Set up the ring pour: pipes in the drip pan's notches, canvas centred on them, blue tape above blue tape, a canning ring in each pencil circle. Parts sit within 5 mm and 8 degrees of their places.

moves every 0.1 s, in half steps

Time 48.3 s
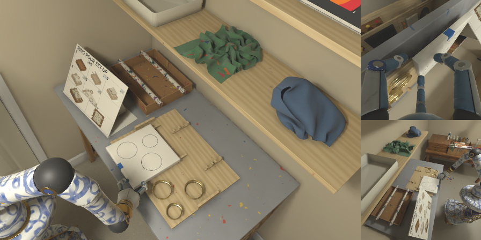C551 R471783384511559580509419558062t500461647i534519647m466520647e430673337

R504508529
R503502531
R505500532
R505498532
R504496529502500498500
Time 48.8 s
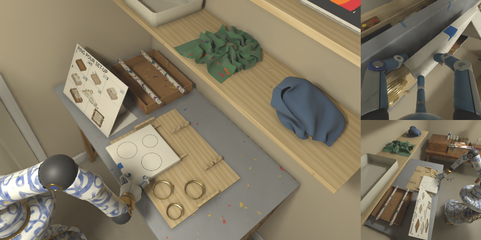C551 R473784392511559580509419558062t500461647i534519647m466520647e431674341

R502490517509500498500
R500482500515500497500i497498500m503498500
R498478491524498495500i495497500m505497500
R496480491528498492500
R494484489531498488500i495498500m505497500
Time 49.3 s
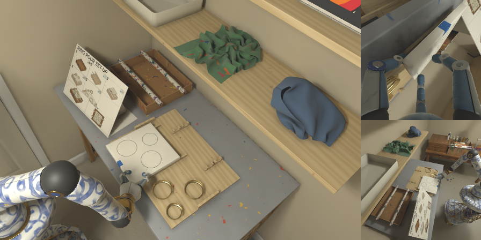C551 R472780393512546588505411545056t500460647i530517647m470517647e433677336

R494484489532498485500t500507499i494496498m506496498
R494486489532498485500t500516496i484491494m516491494
R494488489532496485500t500523492i476486488m524486488
R494488490530498486500t500518493
R494490490525498489500t500495503i513507505m487507505
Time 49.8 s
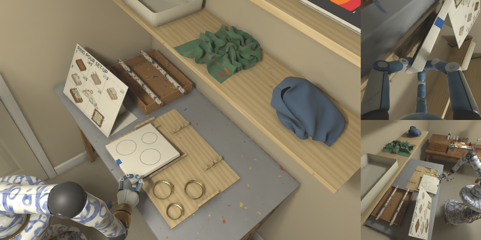C551 R471775391514518597492402519017t500474643i509508639m491508639e437687326

R497494495516498493500t500493505i522510509m478509509
Rt500493504i525510508m476510508
R500500500t500496502i508504502m492504502
Rt500502500i496498500m504498500
Rt500504499i493497499m507497499
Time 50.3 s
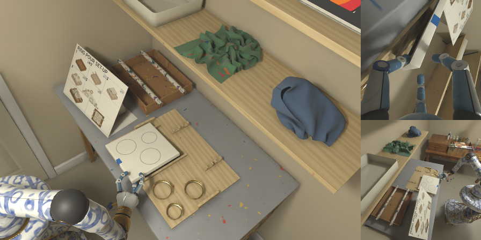C551 R471775390514511598489401512051t500466648i529517647m471516647e438691324

Ri494497499m506497499
Ri494497499m506497499
Rt500502499i495497500m505497500
Ri496497500m504497500
Ri496498500m504498500
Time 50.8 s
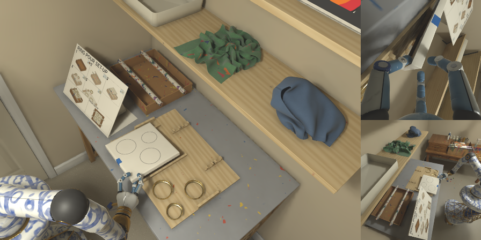C551 R471775390514511598489401512036t500469647i521512647m479512647e438691324

Ri495497500m505497500
Rm505498500
Ri495497500m505497500
Ri495497500m505497500
Ri495497500m505497500
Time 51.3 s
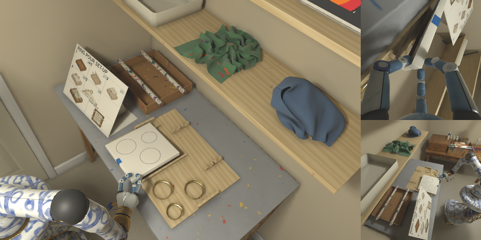C551 R471775390514511598489401512026t500469647i514508647m486508647e438691324

Ri495497500m505497500
Ri495497500m505497500
Ri495497500m505497500
Ri495497500m505497500
Ri496498499m503498499
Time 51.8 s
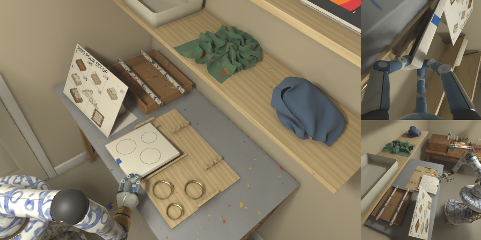C551 R471775390514511598489401512016t500468647i507504648m493504648e438691324

Rt500511496i489494492m511494492
Rt500520492i479488483m521488483
Rt500526489i473485476m527484476
Ri474485478
Rm526485478
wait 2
R504480493508500502500
R509460486515500505500
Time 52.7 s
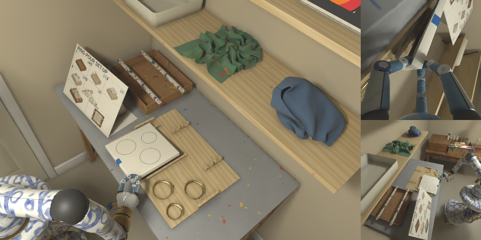C551 R471773390514509599489401511011t500471646i505503645m495503646e438690323

R514448483521500507500
R514446485523500507500
R514444483523500507500
R514446483523500507500t500522491
R514452485521500505500
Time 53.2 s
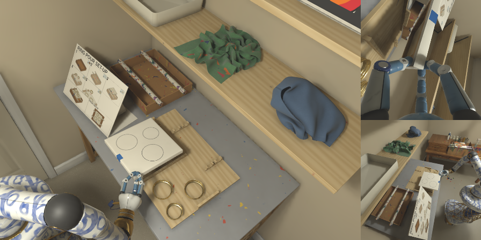C551 R475759385514493599496400493011t500473645i505505646m495505646e436688319

R511462488520500504500
R506476493
hold
hold
R500500500504500499500
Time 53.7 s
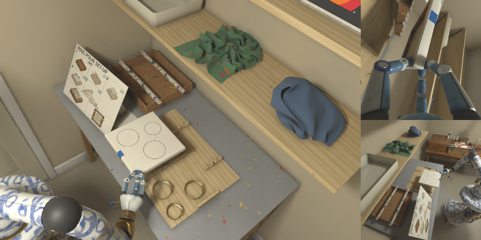C551 R476754383514486598498401486011t500473645i505505646m495505646e435688317

hold
hold
hold
B502500500
R500498500 B507501500
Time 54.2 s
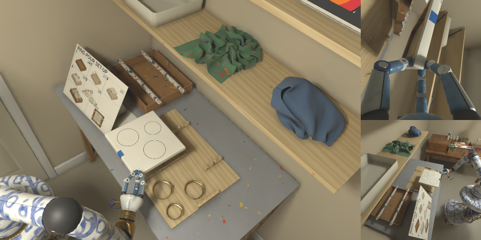C551 R476753383514485598498401485011t500473645i505505646m495505646e436689317

B514502500
B522503500
B530504500
B535505500
B540506500
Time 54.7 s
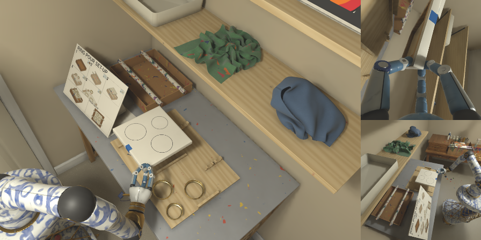C551 R485753393514485598498401485011t500473645i505505646m495505646e445689326

B542507500
B544507501
B544507501
B543506500
B540506500
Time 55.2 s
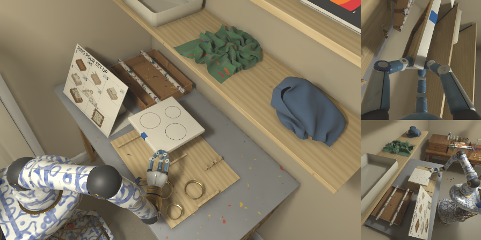C551 R501753410514485598498401485011t500473645i505505646m495505646e460689343

B534505500
B528504500
B521503500
B513502500
hold
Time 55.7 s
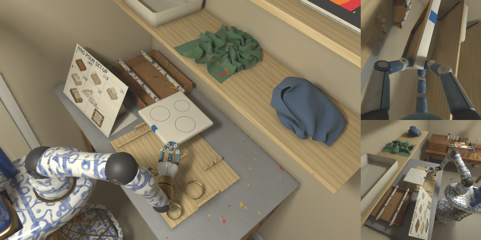C551 R510754420514485598498401485011t500473645i505505646m495505646e469689353

hold
R499498504
R502498529
R504498556500498502500
R507498579497498505500
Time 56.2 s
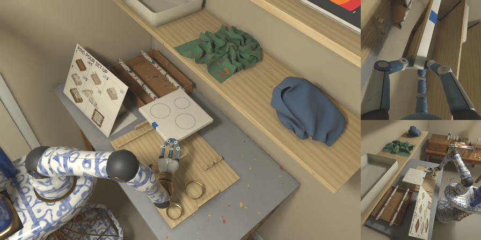C551 R510753425513485598499401485011t500473645i505505646m495505646e470688356

R506496595497498505500
R502496601497500503500
R498494602499500504500
R490496602499500504500
R482498600497500503500
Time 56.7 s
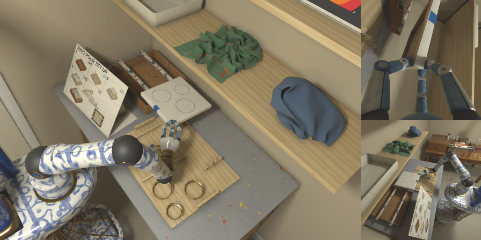C551 R510753452512489599503401488011t500473645i505505646m495505646e472687369

R472498598
R463496594500500502500
R455498593
R449498591
R446500586500500502500
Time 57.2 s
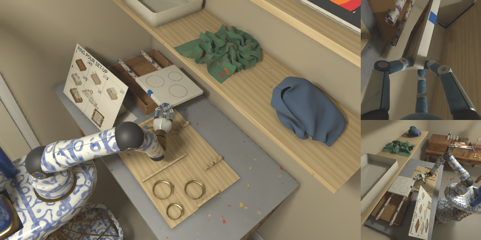C551 R500752477512490599504401490011t500473645i505505646m495505646e472687382

R449500583
R455500576497500505500
R467502565494500511500
R476502552491500514500
R485502540491500514500
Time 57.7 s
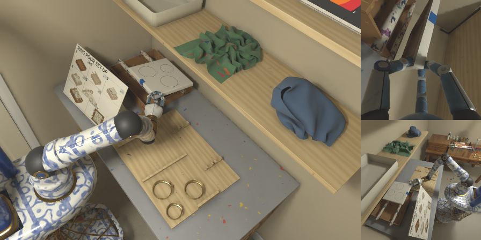C551 R490753495512496599511401495011t500473645i505505646m495505646e470686393

R491500525494500509500
hold
R500498500
R500500500500500500500
hold
